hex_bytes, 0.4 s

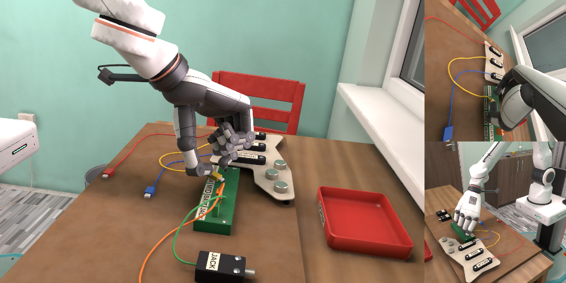R 28 298 551, 25 94 -23, 67 0 74, 10, tips 24 45 155, 25 89 157, 9 62 105, -14 57 94, -30 55 84. Base. Camera 1106, 2 40 92, 100 -6 0

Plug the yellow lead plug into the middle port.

81980883B800800800ED5800800800800800800800800800800800800800800800800800800
